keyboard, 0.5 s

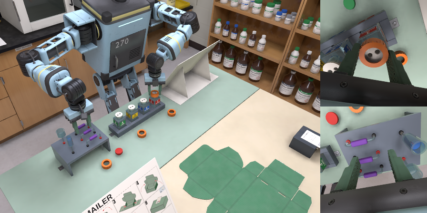R -325 838 827, 0 100 0, -72 -1 -69, 50. L -16 928 1194, -1 100 0, 100 1 9, 46. Base. Camera 1044, 1 65 76, 100 -2 0

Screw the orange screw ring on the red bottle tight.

L> f1 w1 e35 x10
